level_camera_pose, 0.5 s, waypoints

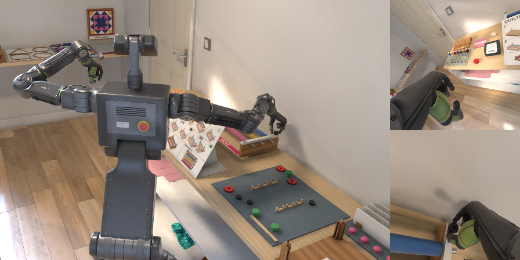R 504 931 1930, 0 100 -1, 97 0 24, 17, tips 16 24 125, 15 68 125, 7 45 69, -10 42 62, -21 40 56. L -466 689 1898, 1 100 0, -31 0 -95, 16, tips 17 -26 107, 17 -69 108, 6 -44 74, -10 -40 66, -22 -39 60. Base. Camera 1857, 3 44 90, 100 -6 0
R626733732500600499597500524017t500500500i500500500m500500500r500500500l500500500 L384672724501600500469500405016t500500500i500500500m500500500r500500500l500500500 B500500500

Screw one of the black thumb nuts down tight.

R626733732500600499597500524001t485512499i515489499 Lr500501500l501500500
